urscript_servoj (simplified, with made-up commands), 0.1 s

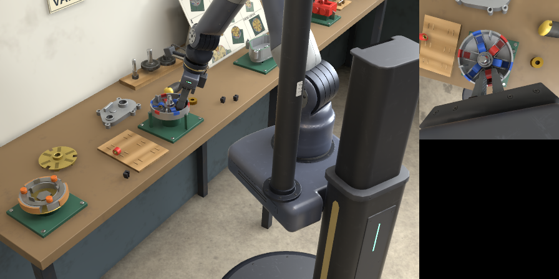R joints -20 32 113 29 22 -60, 415 173 81, 19 26 -95, 81 -59 0, 14. Torso joints 526. Base. Camera -786 745 894, 71 -39 -58, -49 -87 -1
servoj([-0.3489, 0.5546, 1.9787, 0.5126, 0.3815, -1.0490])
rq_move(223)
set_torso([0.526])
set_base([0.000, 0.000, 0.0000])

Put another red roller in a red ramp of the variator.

servoj([-0.3505, 0.5546, 1.9755, 0.5060, 0.3844, -1.0408])
rq_move(188)
